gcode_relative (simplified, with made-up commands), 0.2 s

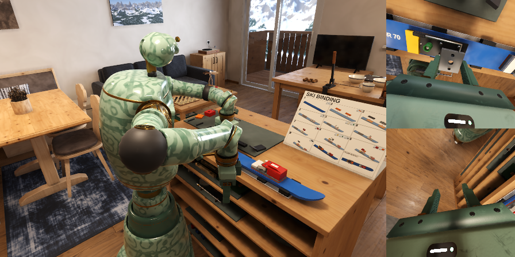R 282 -371 129, 0 0 -100, 17 98 0, 54. L 394 15 89, -1 0 -100, 50 -87 0, 49. Base. Camera 113 -943 653, 12 89 -44, 99 -15 -4

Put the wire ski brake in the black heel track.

T2 G91 G1 X13.6 Y-3.1 Z-4.2 A0.0 B0.0 C0.0 S38.9
